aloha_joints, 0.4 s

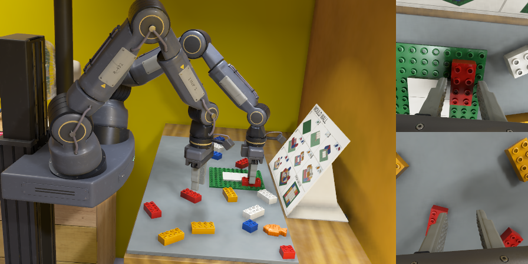R joints -24 41 -6 112 -26 36 57, 408 -86 100, 0 0 -100, -29 -96 0, 39. L joints -17 63 -17 73 -6 49 17, 579 117 47, 0 0 -100, 7 -100 0, 41. Torso joints 549. Base. Camera 475 -1299 666, -6 95 -32, 99 9 7
[-0.298, 1.100, -0.295, 1.267, -0.108, 0.847, 0.293, 0.37, -0.412, 0.713, -0.111, 1.954, -0.448, 0.636, 1.002, 0.35, 0.549, 0.000, 0.000, 0.000]

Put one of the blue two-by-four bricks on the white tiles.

[-0.249, 0.927, -0.288, 1.440, -0.161, 0.826, 0.136, 0.43, -0.412, 0.714, -0.111, 1.954, -0.448, 0.636, 1.002, 0.35, 0.549, 0.000, 0.000, 0.000]
